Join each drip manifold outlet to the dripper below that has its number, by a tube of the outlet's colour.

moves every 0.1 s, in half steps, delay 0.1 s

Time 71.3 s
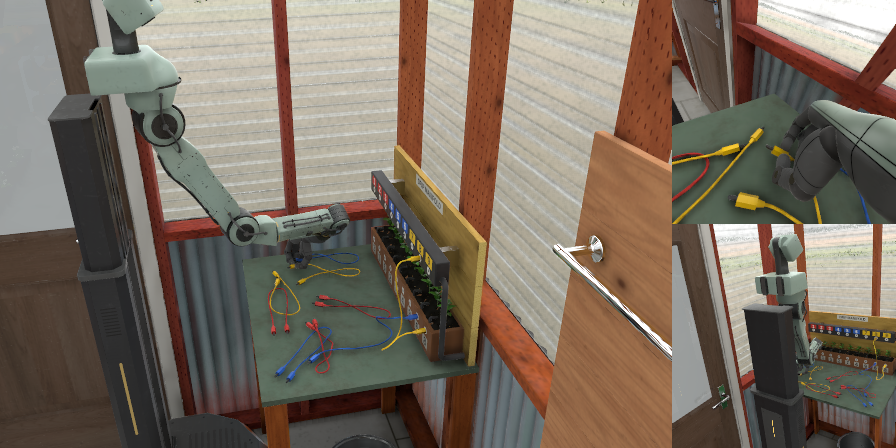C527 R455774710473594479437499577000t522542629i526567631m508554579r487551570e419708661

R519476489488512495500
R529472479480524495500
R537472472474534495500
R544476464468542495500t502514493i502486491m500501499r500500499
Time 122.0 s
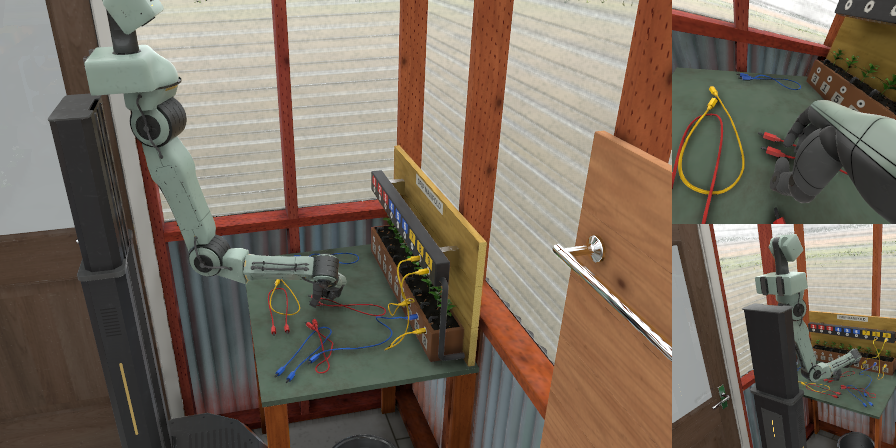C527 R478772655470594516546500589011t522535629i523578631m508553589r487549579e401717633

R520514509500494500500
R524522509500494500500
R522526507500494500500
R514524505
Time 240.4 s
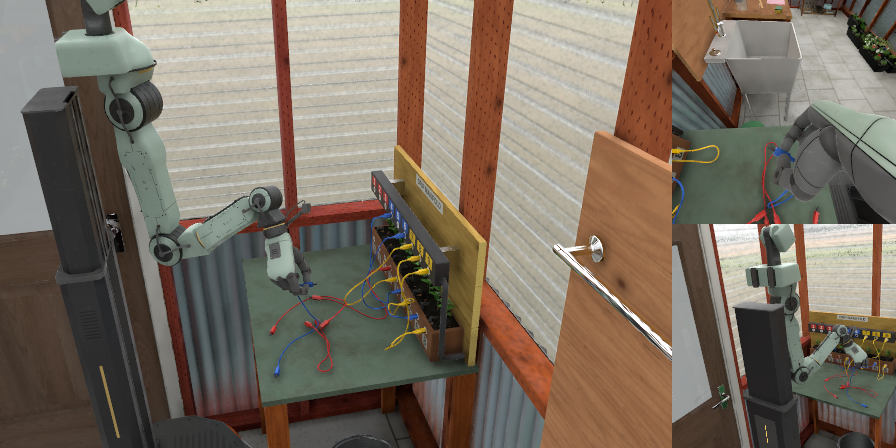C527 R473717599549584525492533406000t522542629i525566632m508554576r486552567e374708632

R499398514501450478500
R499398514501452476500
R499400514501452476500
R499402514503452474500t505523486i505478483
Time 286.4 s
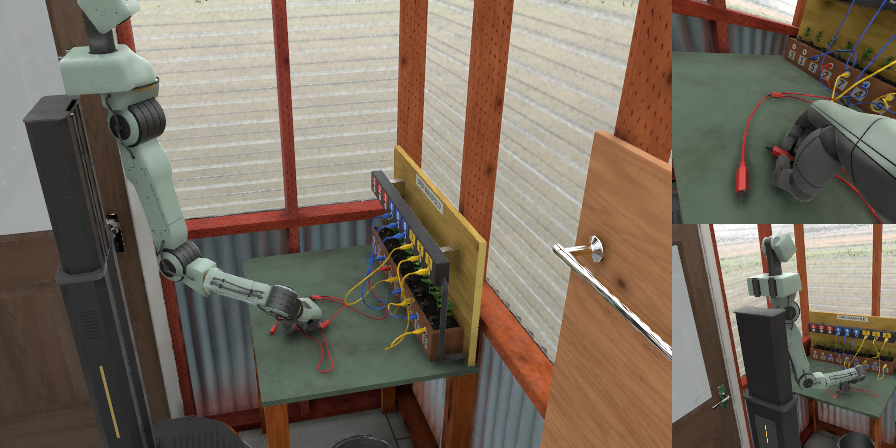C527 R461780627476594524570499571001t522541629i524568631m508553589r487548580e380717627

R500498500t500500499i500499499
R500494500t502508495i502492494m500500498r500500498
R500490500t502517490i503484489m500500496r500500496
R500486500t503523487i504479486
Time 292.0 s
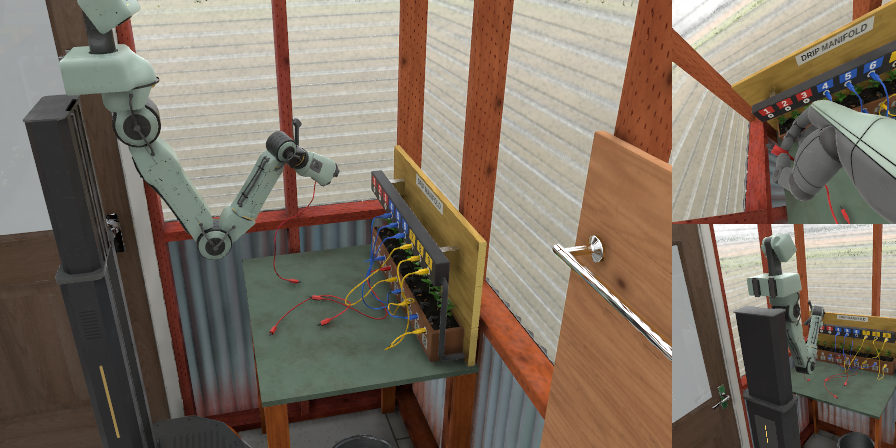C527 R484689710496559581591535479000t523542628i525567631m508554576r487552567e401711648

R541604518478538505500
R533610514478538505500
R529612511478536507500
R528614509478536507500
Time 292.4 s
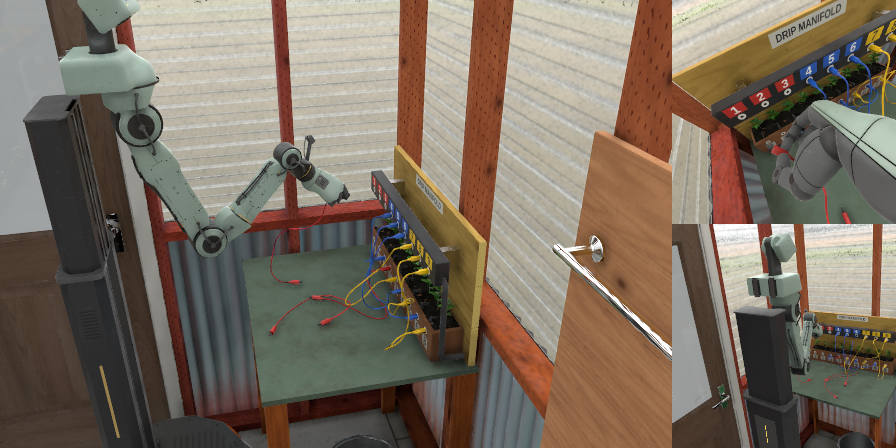C527 R491710714511569571582534454000t523542628i525567631m508554576r487552567e396712651

R528616507478536507500
R528616507480536507500
R528614505484536507500
R526608503486536505500
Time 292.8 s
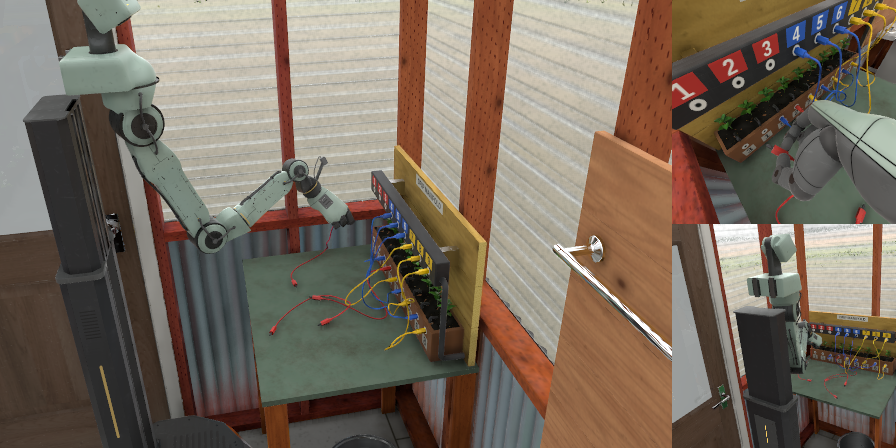C527 R498734716524579556564531430000t523542628i525567631m508554576r487552567e395712656

R524602501486536503500
R524590499488532503500
R526578499492528502500
R526570499492528502500
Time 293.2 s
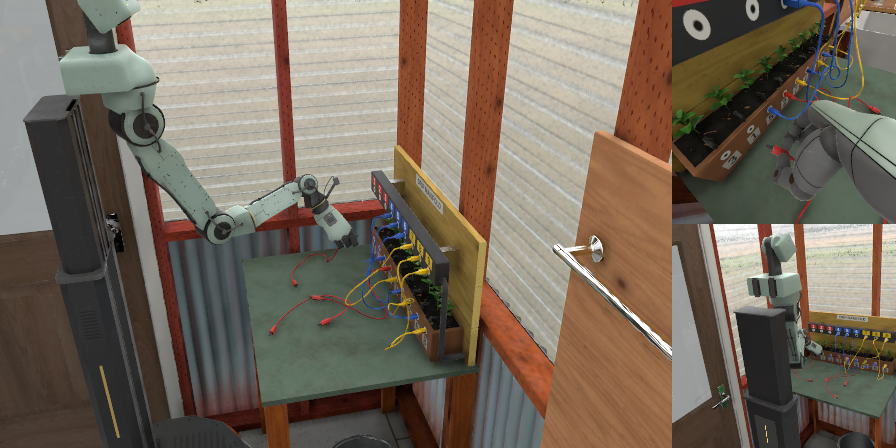C527 R505755717534584543543526414000t523542628i525567631m508554576r487552567e400708663

R532552500494526500500
R544528500494522500500
R548512500496520500500
R540504500496516500500
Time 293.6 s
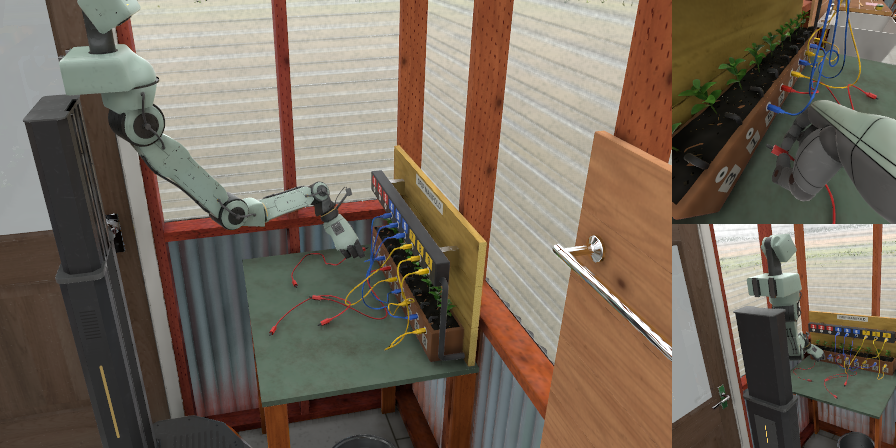C527 R513765717541585532527522406000t523542628i525567631m508554576r487552567e410700672

R528502499498510502500
R516498499498506500500
R506498498
hold
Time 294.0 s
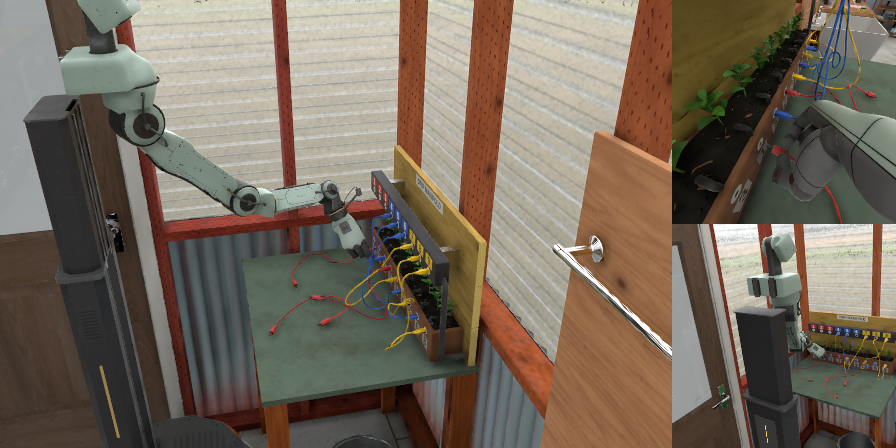C527 R519765716543586528520521404000t523542628i525567631m508554576r487552567e419692678

hold
Rt504522489i505477482
hold
hold
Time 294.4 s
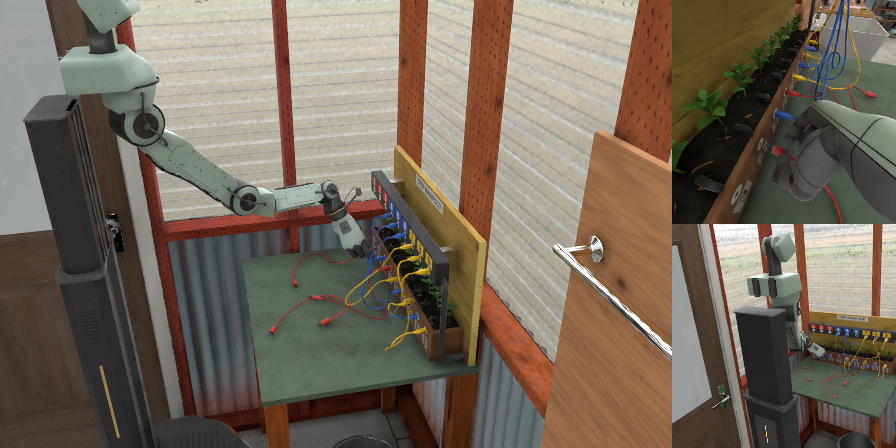C527 R519765716543586528520521404000t523542629i525567631m508554576r487552567e419692678

hold
hold
hold
R504500502
R506500504
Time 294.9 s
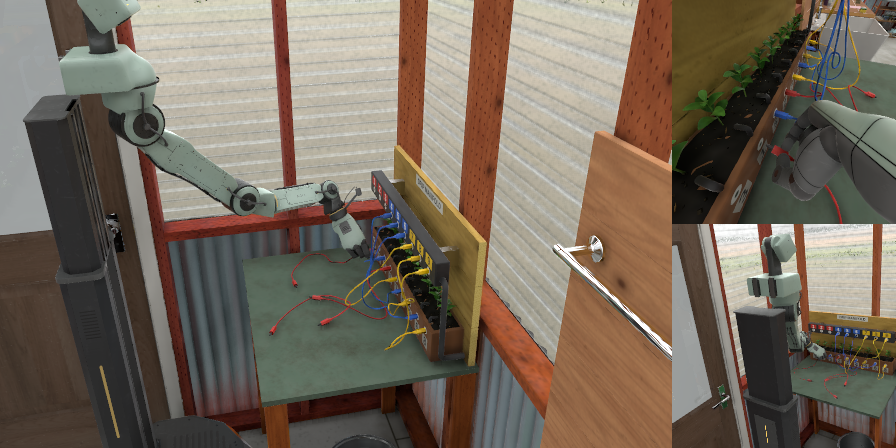C527 R519765716543586528520521404000t523542629i525567631m508554576r487552567e419691678

R510500504
R510502502
R512498503
R510498500
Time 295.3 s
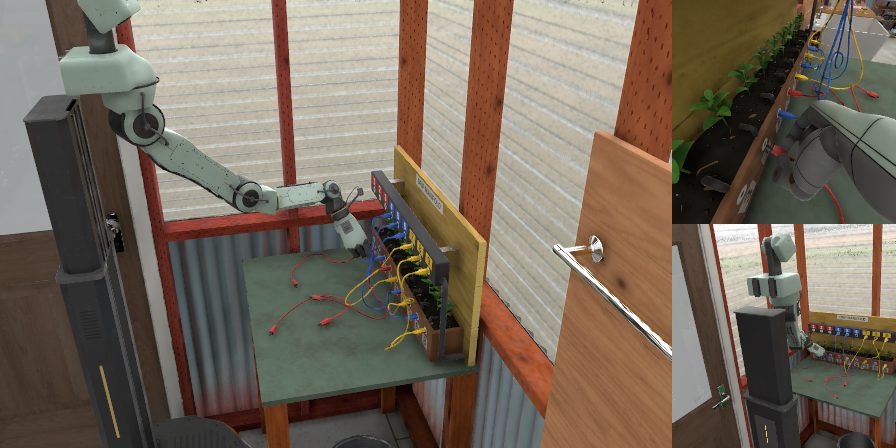C527 R521765717543586528520521404000t523542629i525567631m508554576r487552567e422688680

R508496498
R508494500
R508494500
hold
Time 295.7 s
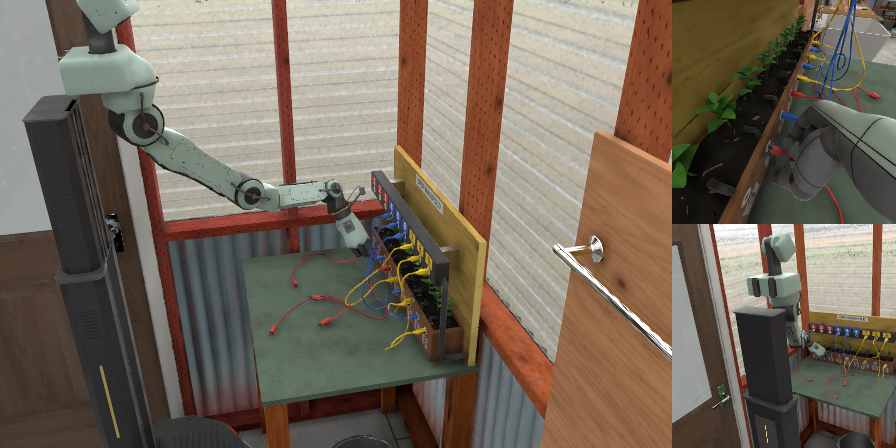C527 R522765717543586528520521404000t523542629i525567631m508554576r487552567e423687680

hold
R508488498t503520489i505479484
R508482496t503516492i504482487m500500499
R510484496t503512494i503485489
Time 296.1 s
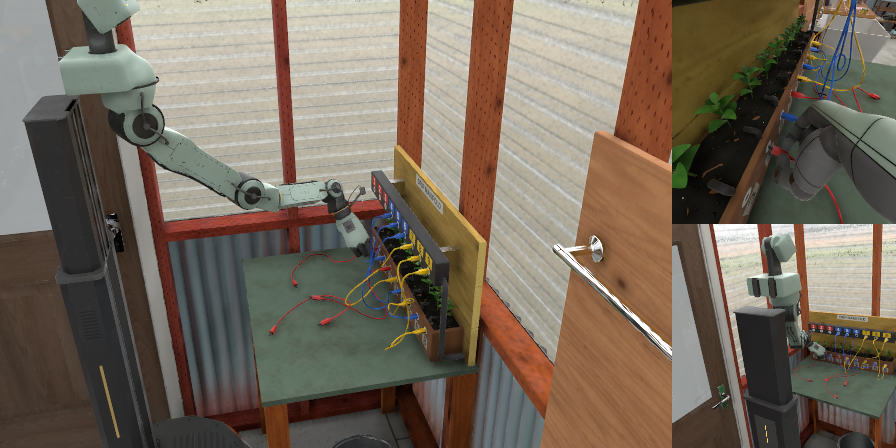C527 R522764717543586527520521404000t522542629i524567631m508554576r487552567e422688680

R510488498t503511495i503486490
Rt503510495i502488491
Rt503509495i500489492
Rt504508496i500490493
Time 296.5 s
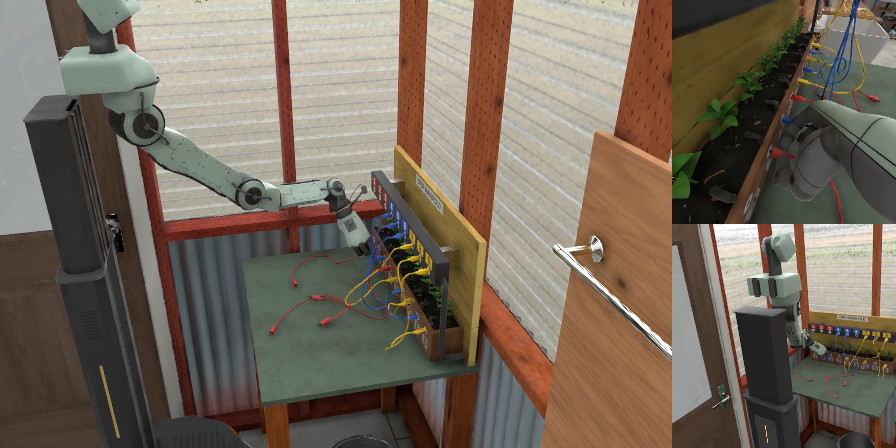C527 R524763716543586527520521404000t521541630i526567631m508554575r487552567e423687680

Ri501491494
Rt503511495i502490494m500500501
Rt504518490i504484489m500500502r500499501
R504498502t504524486i505479485
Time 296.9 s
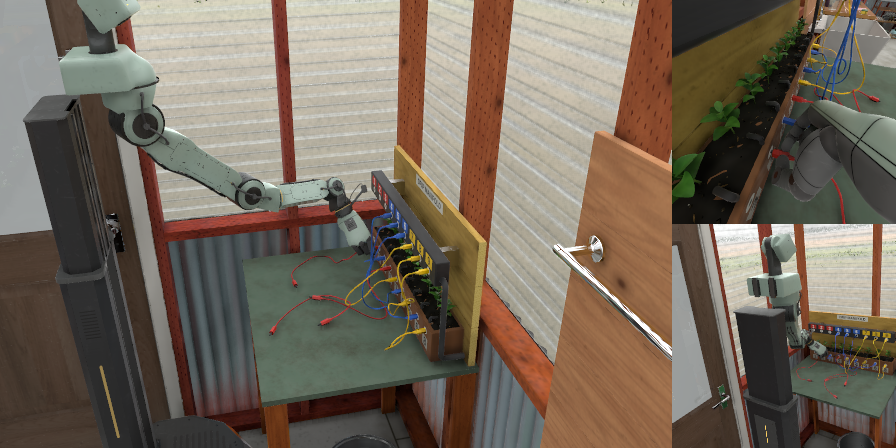C527 R524762717543586528520521404001t523540630i525566630m508554576r487552568e423687680

R506498504t504525486
R510498504i505478485m500500499r500501499
R514498507
R520496507
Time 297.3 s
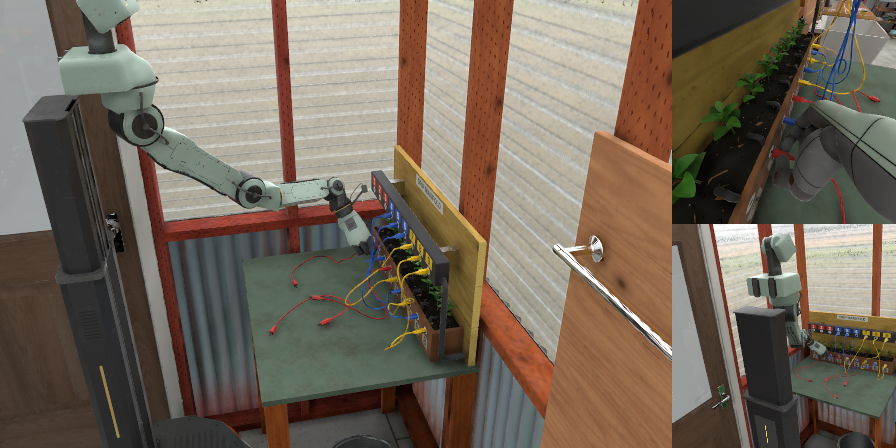C527 R524763717543586527520521404001t522541630i525567630m508554576r487552568e424686680

R524496509
R522494509
R520492509
R518490509
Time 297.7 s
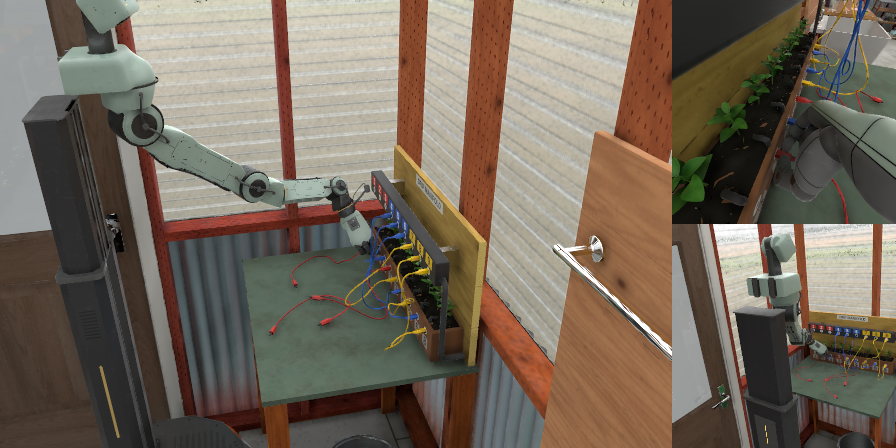C527 R526763717543586527520520404000t520541630i525567631m508554576r487552567e427682682

Rt506525484i505478485
hold
hold
hold
R510496506
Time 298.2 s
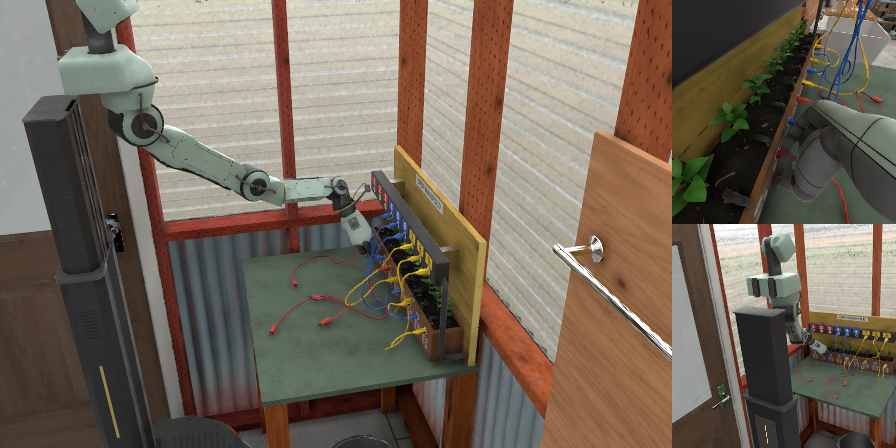C527 R526762717543586527520520404000t519541630i524567631m508554576r487552567e427681682

R504500504
R500502502
R496502502
hold
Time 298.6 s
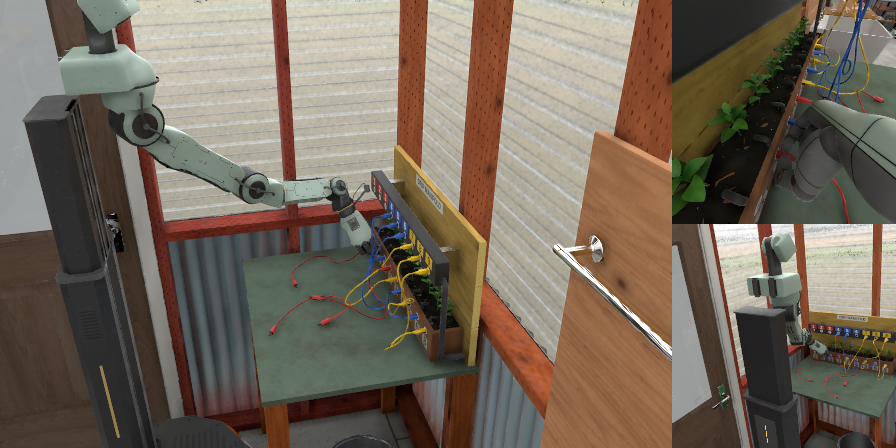C527 R526763717544586528520521404000t519541630i525567631m508554576r487552567e426683682

R496504500
hold
hold
hold
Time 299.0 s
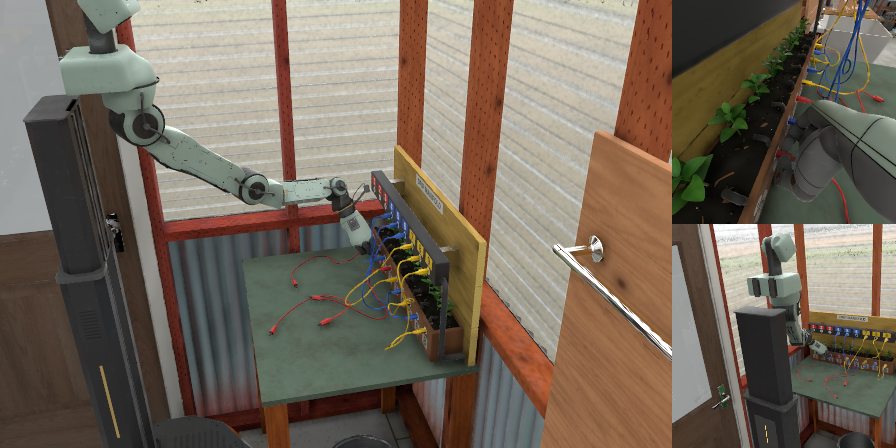C527 R526763717544586528520521404000t519541630i525567631m508554576r487552567e426684681

R498502502t503513493i502488493
R500502502t500500501i500499500
Rt500499500i500501500
hold
Rt500498500i500501500
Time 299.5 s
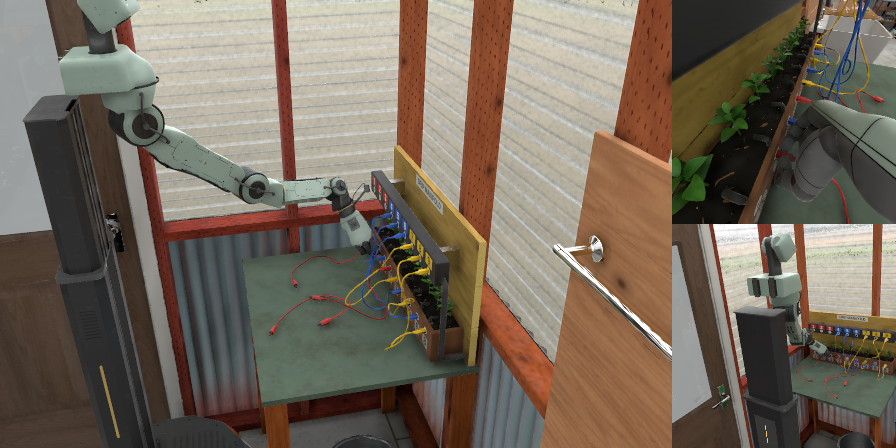C527 R526763718543586528520521404002t519540630i524568631m508554576r487552567e426683682

Rt500498500i500501500
R496500500t500495500i499506500m500500501r500500501
R492496498t502493500i499511500m500499506r500498505
R488490497498502502500t502496499i499509499m500500507r500499506
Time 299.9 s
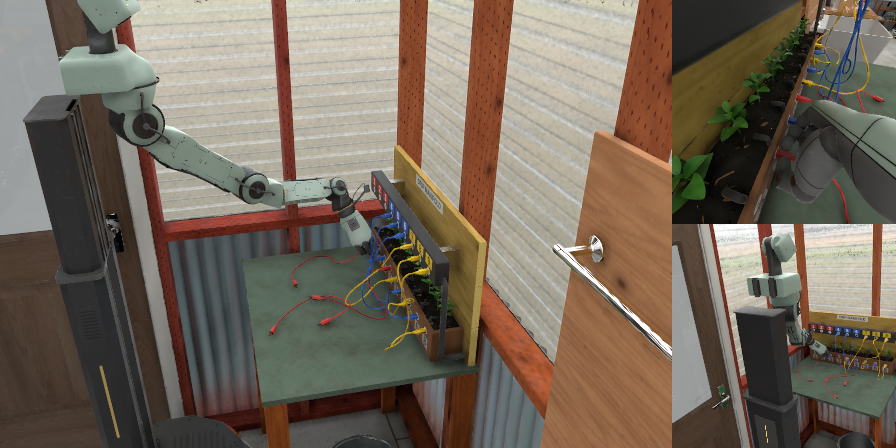C527 R526763718543586528520521404005t519538630i524571631m508554576r487552568e426684681

R480484495496504504500t502499499i500503500m500500507r500499506
R463474486492506506500t501501499m500500507r500499506
R439470473488508509500i500499500m500499506r500498505
R422470460483512513500r500499504
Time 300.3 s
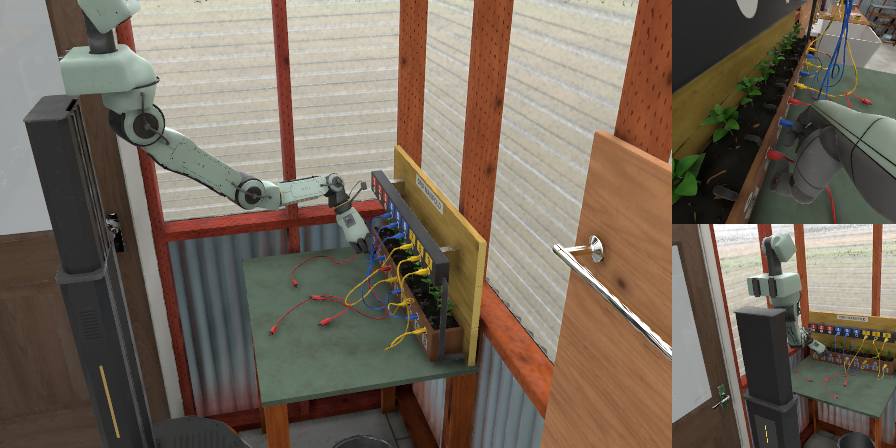C527 R521759716542588523517518403012t522534629i524578631m508553585r487550575e421688680

R412476450479512517500r500499502
R411486440479510515500m500500501
R413494432481508513500
R418502422483506513500
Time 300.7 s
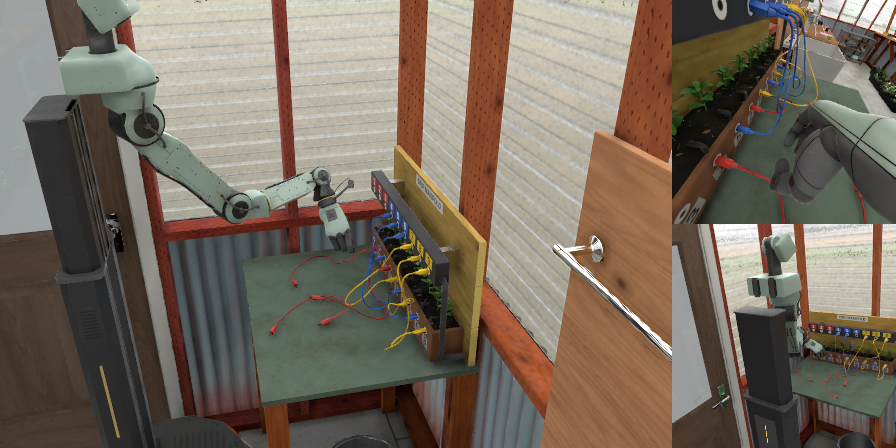C527 R499754703532594507507505400011t522535629i523578631m508552589r487548579e408701672

R424508416485502511500
R428514412487498511500
R432518411489494513500
R434522407493492516500
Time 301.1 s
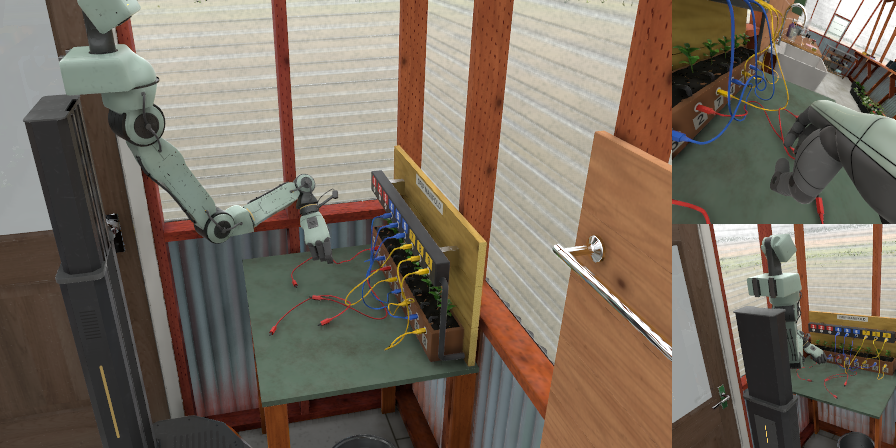C527 R482756684524597498507496400011t522535629i523578631m508552590r487548579e394711659

R437524405495490518500
R438524407497488520500
R440524409497488522500
R440522409499490526500
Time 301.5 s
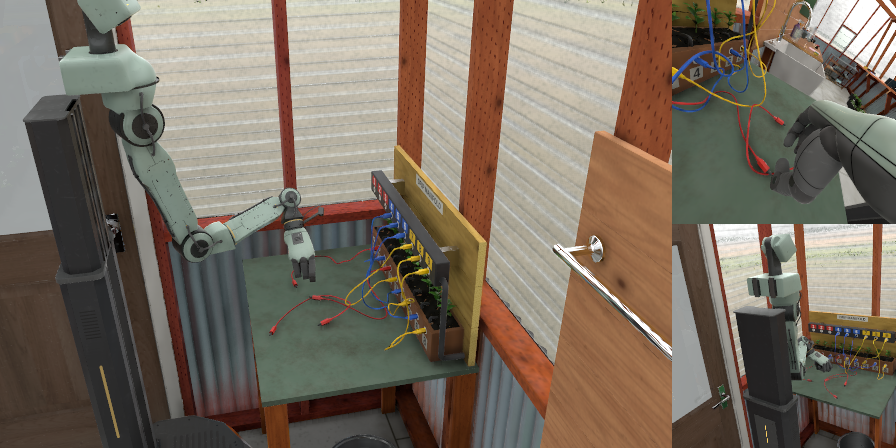C527 R468761663510599497517495402011t522535629i523578631m508552590r487548579e380717645

R440522409499492526500
R438520409499492526500
R436518409499494526500
R436516409497496522500
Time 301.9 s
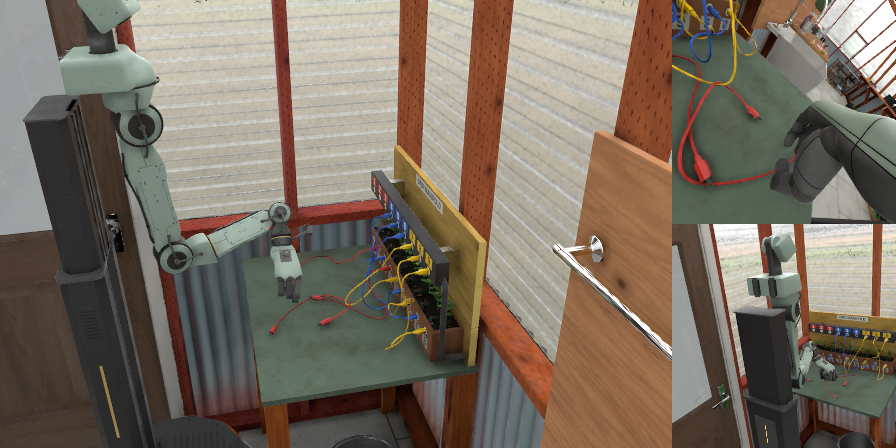C527 R453766643491600498524500403011t522535629i523578631m508552590r487548579e368718636

R438516413497498520500
R442516423495500516500
R451514434493500512500
R464514450494500508500
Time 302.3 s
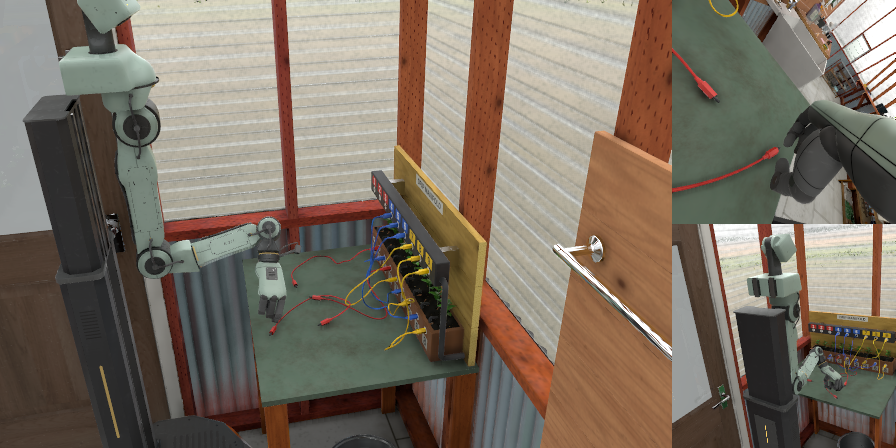C527 R439769624477597496525502403011t522535629i523578631m508552590r487548579e357718633

R476514467496500506500
R487512481
R494508494
hold
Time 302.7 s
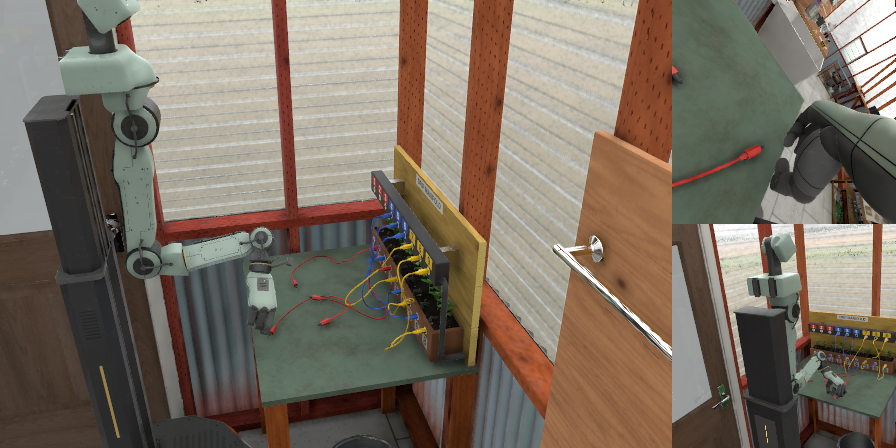C527 R434772618473596494526501403011t522535629i523578631m508552590r487548579e353718633

R500502500498500500500
hold
hold
hold
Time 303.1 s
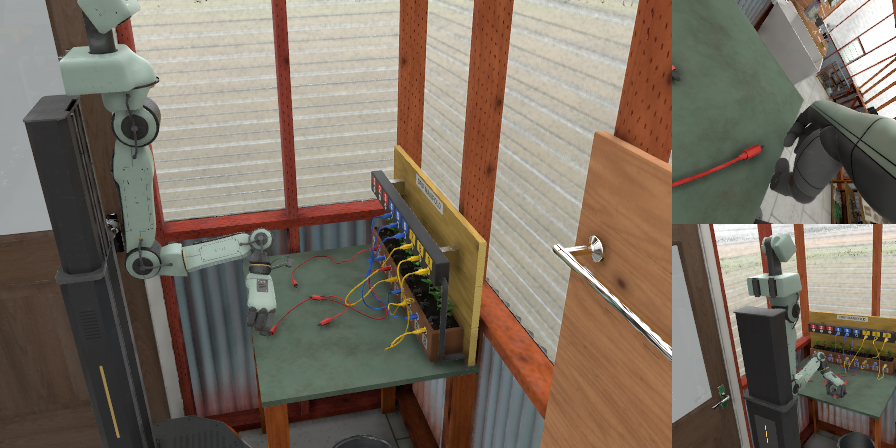C527 R434772618473596493526500403011t522535629i523578631m508552590r487548579e353718632

R500510506t500503500i500496500
R500522510t500505500i500495500
R498528510i501495500
R498528508i501495500
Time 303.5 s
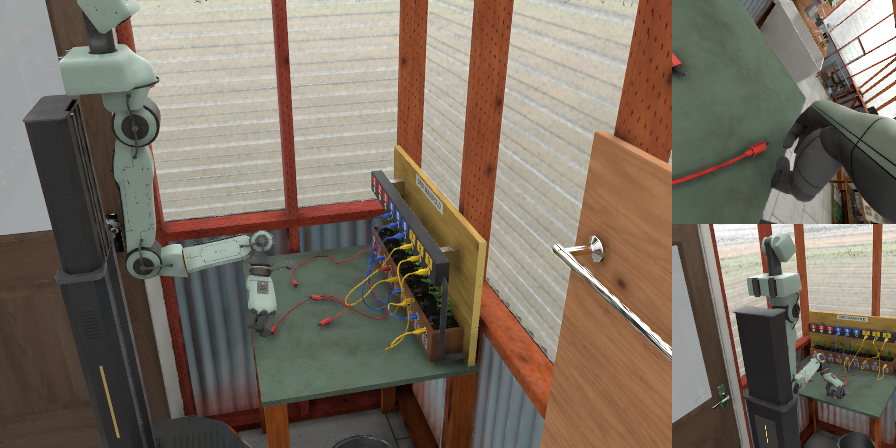C527 R434775619473596493526500403006t522538629i524574631m508552590r487548579e354718632

R498522506i501495500
R502516504t500501500i500495500
R510510504500500496500t500503500i500495500
R520504505502496494500t500504500i500495500
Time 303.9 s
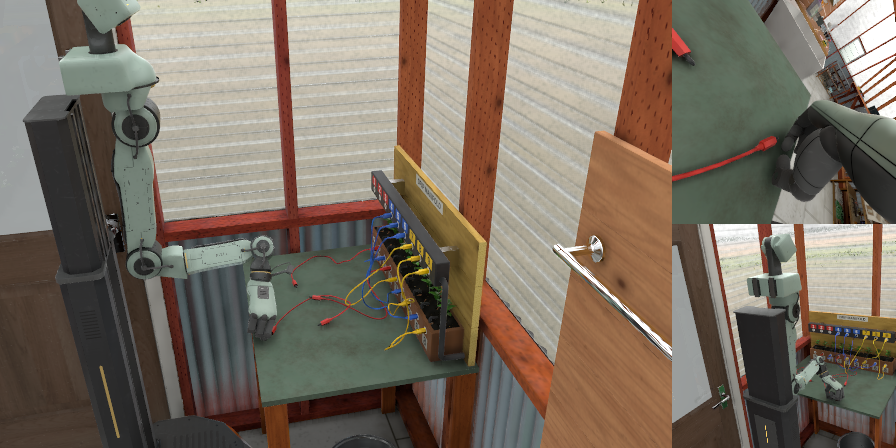C527 R434780620474596493525500403001t522540629i525568631m508552590r487548579e354718632

R526502507502492492500t500504500i500495500
R532502510502490490500t500504500i500497500
R536502510504486490500t500504500
R538500510504482490500t500505500
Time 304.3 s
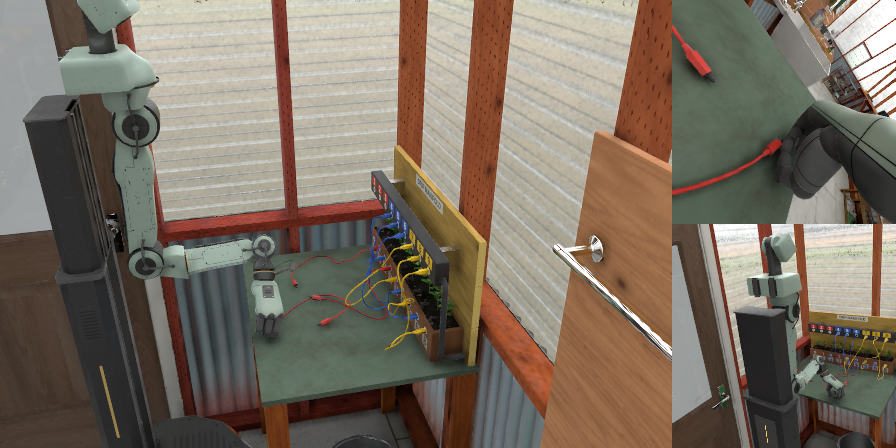C527 R442780622481598494533500406000t522545629i525562630m508552590r487548579e355718632

R538500510504478490500t501505500
R536502510505476488500t501501498i501498499m500500499
R534502510505476488500t501502498m500500497r500501497
R534500510504476490500i500497499m500500496r500500496
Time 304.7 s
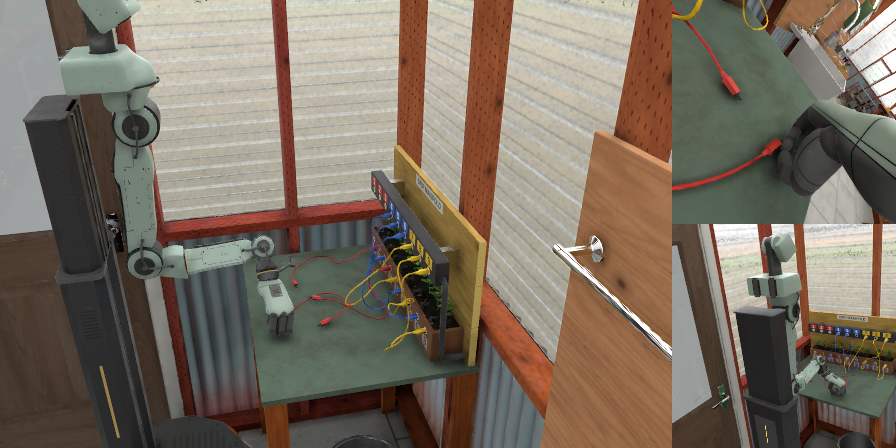C527 R449780624489599494547500412000t522547629i526562630m508552589r487548579e354718632

R534500510504476490500m500500496
R530500507506478492500m500500497r500501497
R524500507504480494500m500500497
R516498503502486494500
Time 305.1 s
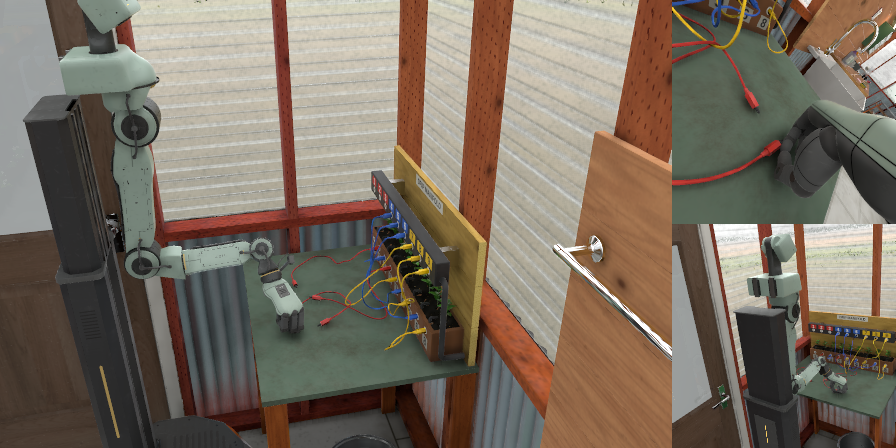C527 R457780626496600497564500423000t522547629i525562630m508552584r487550574e352718633

R502496498502494496500t500502499i500499499r500500499
R492490492502504498500
R490476490500518500500
R492462492500528500500
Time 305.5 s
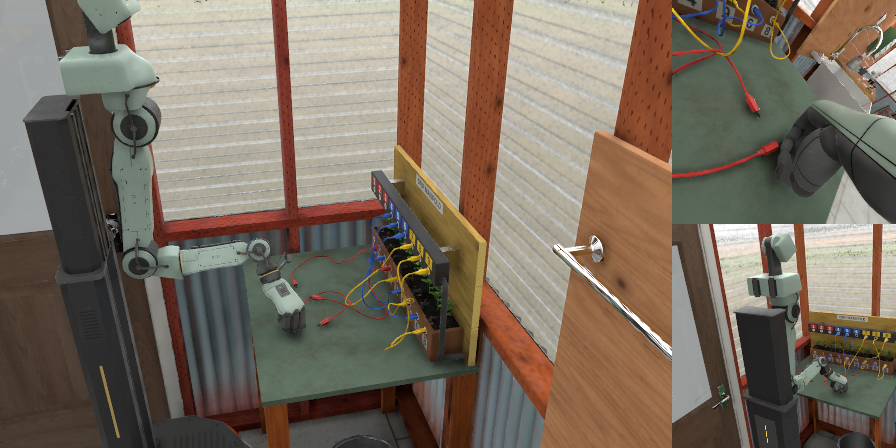C527 R457778625497600498561500421000t522547629i525562630m508552583r487550573e351718632

R496462498500534500500
R500468500500536500500
R502478500500528502500t501501499
R500488500500520502500
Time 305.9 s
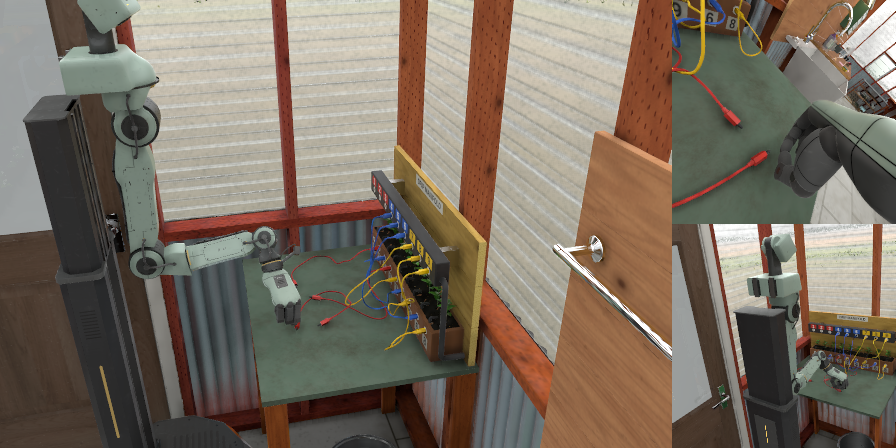C527 R456771625497600499540500409000t522547629i525562630m508552583r487550573e357718633

hold
R500498500500504500500
hold
hold
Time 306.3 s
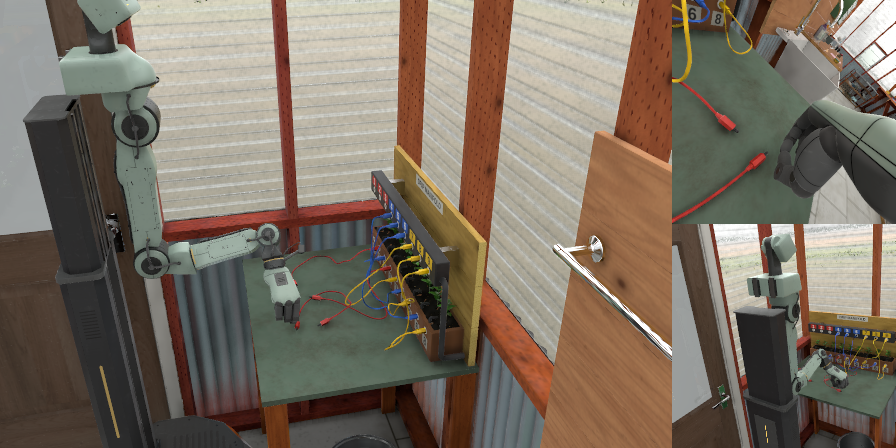C527 R456770625498600499536500407000t522546628i525562630m508552583r487550573e359718634

R500488500
R500474500
R500470500t500502499
R500472502
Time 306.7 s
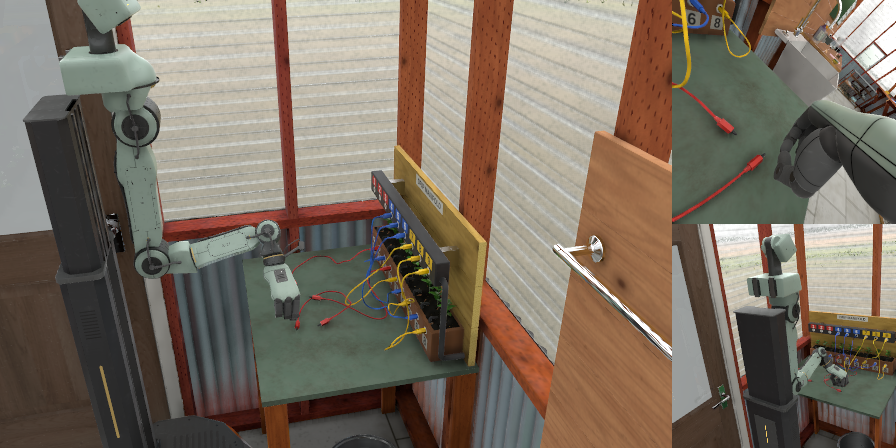C527 R456766625498600499536500407000t522547628i525562630m508552583r487550573e359718634

R500480502
R500490500
hold
R500498500
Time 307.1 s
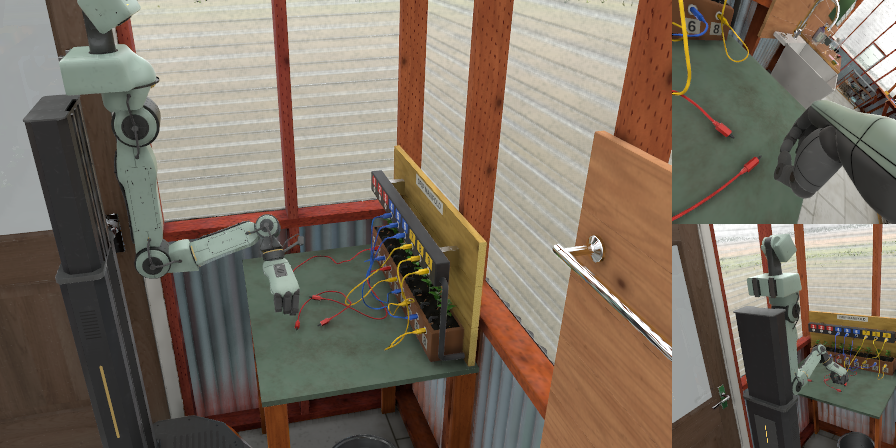C527 R456763625497600499536500407000t522547628i525562630m508552583r487550573e360718634

hold
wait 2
R500496500
R500482500e500482500
R500466500e500464500
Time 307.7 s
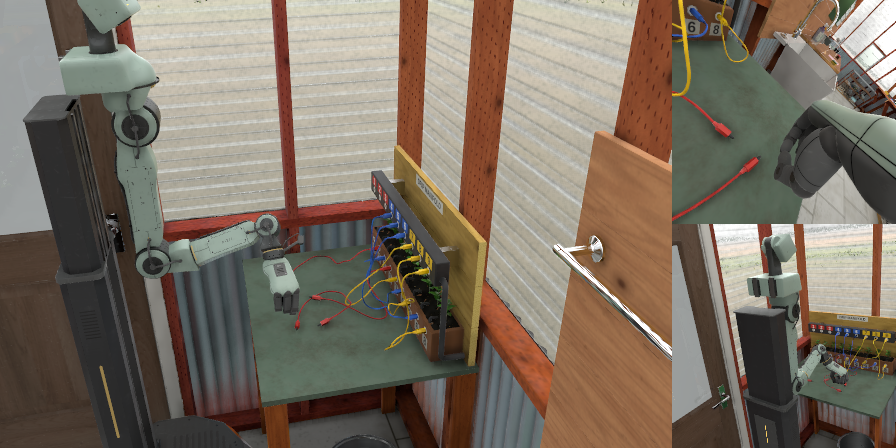C527 R456762625497600499536500407000t522547628i525562630m508552583r487550573e360718634

R502458500e500456500
R500462500e498458500
R500470500e498466500
hold
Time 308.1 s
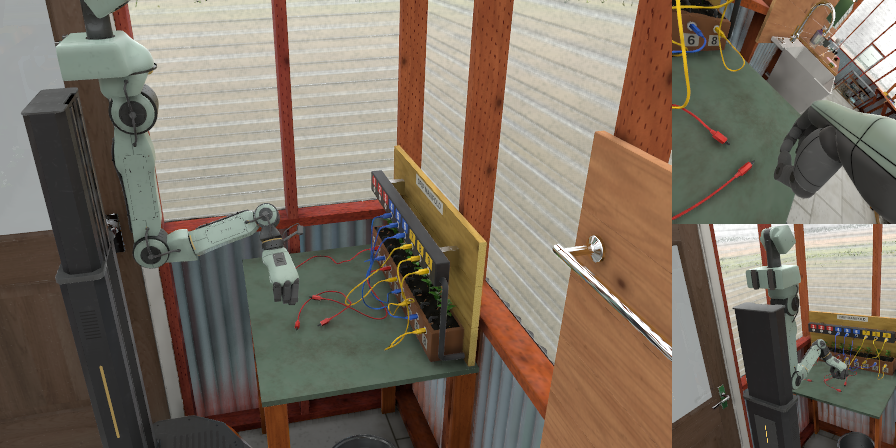C527 R456753625497600499536500407000t522547628i525562630m508552583r487550573e360710634

hold
hold
hold
hold
R504500502498492506500t500500499i500501500
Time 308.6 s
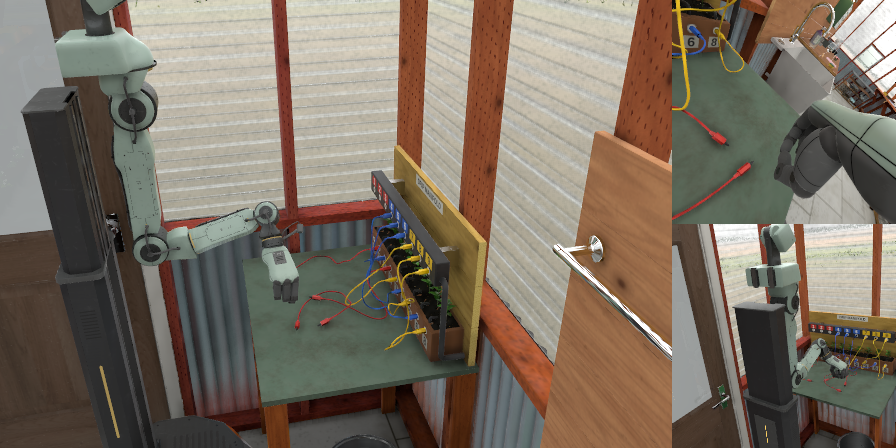C527 R456752625497600499536500407000t522547628i525562630m508552583r487550573e360708634

R506504502497484514500t500494501i499508501m500500503r500499503
R510508504497476522500t500488501i498515501m500501504r500499506
R512512505495468528500t500487502i498516500m500502504r500499506
R514512507494458534500t500491501m500500503
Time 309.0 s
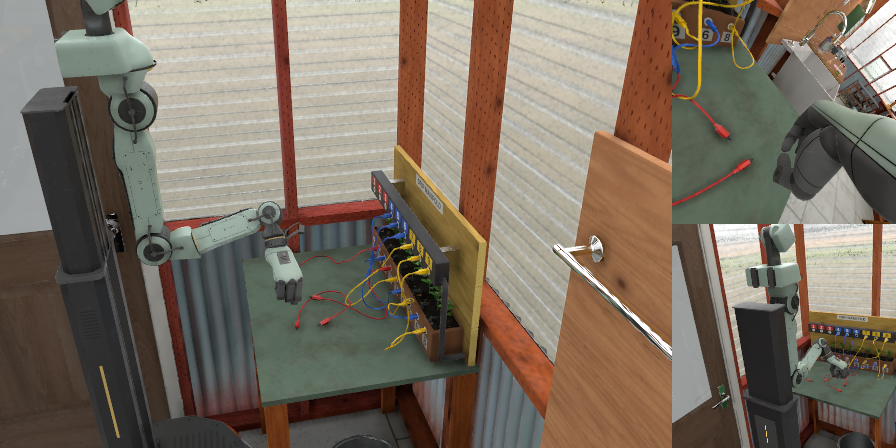C527 R457753626488599496546502411002t522541629i524571631m508553585r487549576e363708635

R514512509496454540500t500497499m500499503
R514512509498452542500i500501500
R512512507500450544500
R512512507504450542500i500499500
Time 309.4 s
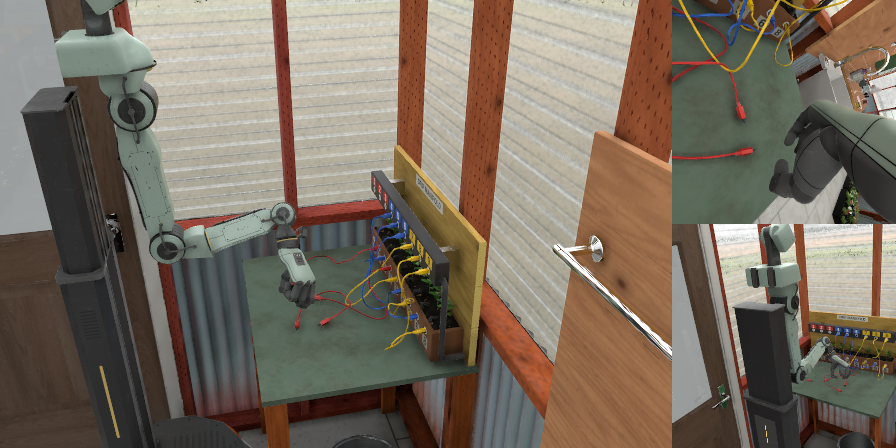C527 R459756627459590483573520435015t522533629i523581630m508552589r487548580e375707637

R510510504506452540500
R508508504506452540500
R510508506510450541500
R510508506512450541500
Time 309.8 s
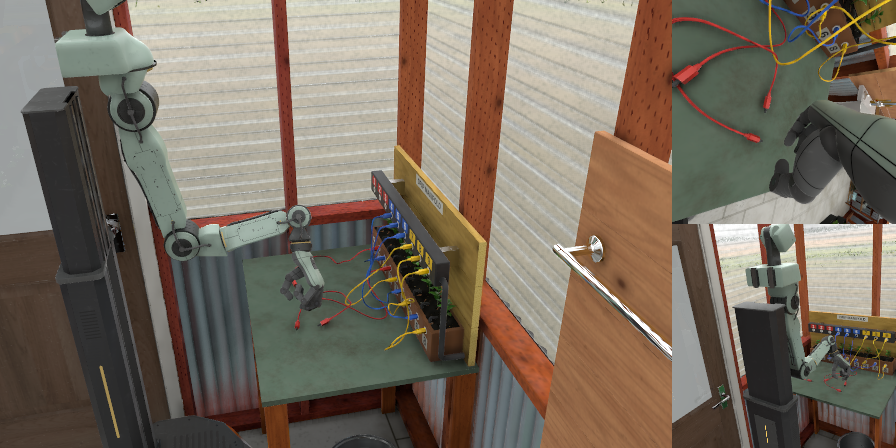C527 R460758627442575467581548466014t522533628i523580630m508552589r487548580e386706638

R510510506514450539500
R510510506516450537500
R508510508518452537500
R506510508520452537500
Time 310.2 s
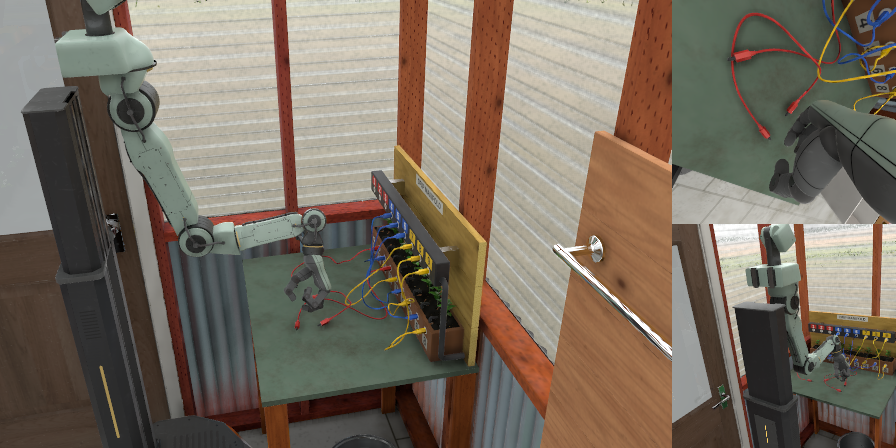C527 R462759628437560451568573503014t522533628i523580630m508552589r487548580e396703639

R506510508522452535500
R504510508524452535500
R504512508524450535500
R504512508526450533500
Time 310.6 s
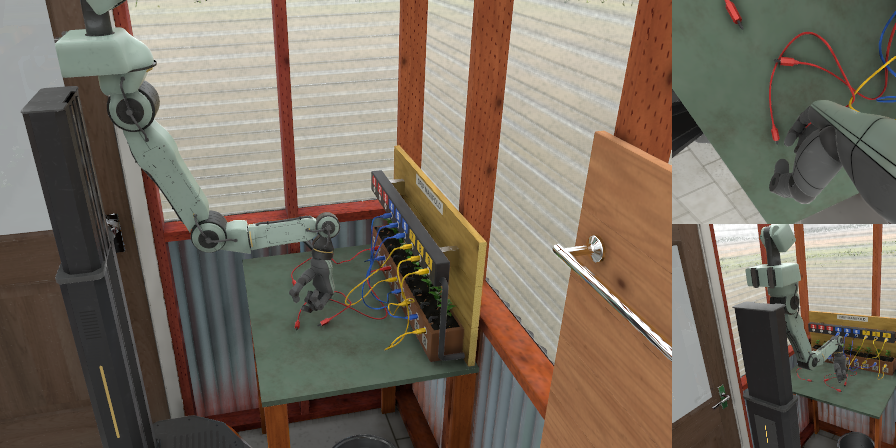C527 R463761629442553437538585537014t522533628i523580630m508552589r487548580e405700640

R504510508529452531500
R502510504529452529500
R502510502529452529500
R504510502531452528500
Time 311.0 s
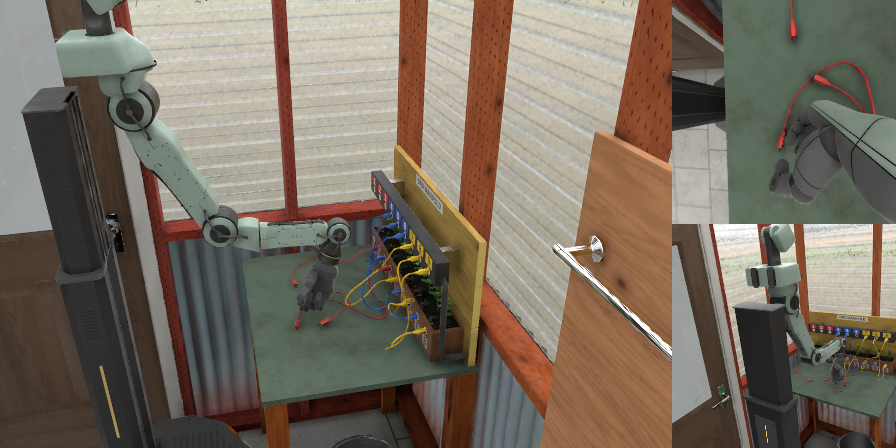C527 R465764630454554429503581559014t522533628i523580630m508552589r487548580e410697640

R504510502533452526500
R504510500535450526500
R506508500537452524500
R504510500537452522500
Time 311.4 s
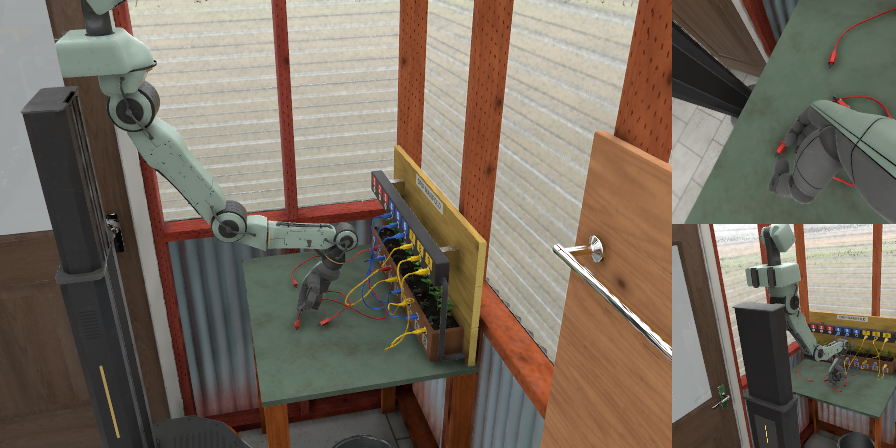C527 R466766631469563429462560570014t522533628i523580630m508552589r487548580e417693641

R504510500539452522500
R504510500541454522500
R504508500541458520500
R500508500539462518500
